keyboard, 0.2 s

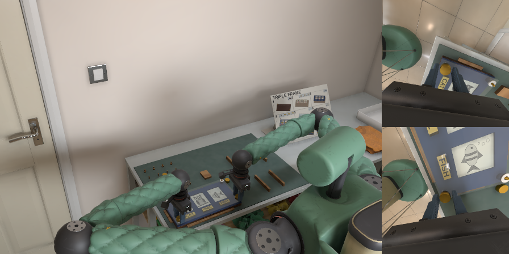R 231 1128 1204, 0 100 0, -39 0 92, 32. L -33 1129 1067, 0 100 0, -59 0 81, 32. Base. Camera 1188, 1 53 85, 100 -1 0

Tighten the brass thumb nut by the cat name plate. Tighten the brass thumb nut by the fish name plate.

R> e11 x12 L> r1 w1 e11 x12
